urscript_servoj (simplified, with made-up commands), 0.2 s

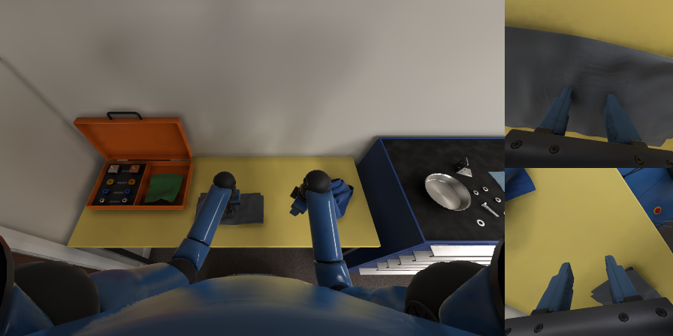R joints -4 -5 113 5 -105 -52, 411 -174 118, 5 8 -100, -84 54 0, 46. L joints -18 6 84 0 -90 18, 453 97 22, 0 0 -100, 0 100 0, 47. Torso joints 775. Base. Head 0 57. Camera 100 0 887, 54 0 -84, 0 -100 0
right: servoj([-0.0718, -0.0820, 1.9759, 0.0825, -1.8334, -0.9076])
right: rq_move(130)
left: servoj([-0.3086, 0.1008, 1.4714, -0.0002, -1.5719, 0.3089])
left: rq_move(129)
set_torso([0.775])
set_base([0.000, 0.000, 0.0000])
set_head([-0.0003, 1.0013])

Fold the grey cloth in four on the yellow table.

left: servoj([-0.3085, 0.1037, 1.4448, -0.0002, -1.5479, 0.3088])
